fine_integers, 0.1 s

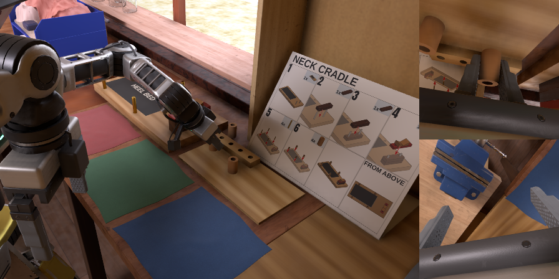R 302 -159 1156, 0 0 -100, 0 100 0, 110. L 475 341 943, 42 39 -82, -68 73 0, 25. Base. Camera 520 -501 1517, -6 83 -56, 100 8 1
30239,-15877,115551,2,-31408,3,11000,47483,34053,94325,-9313,23838,2960,2519,0,0,0

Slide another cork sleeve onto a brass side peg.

30235,-15884,115532,3,-31410,2,11000,47484,34053,96626,-9320,23848,2963,49,-1,2,1
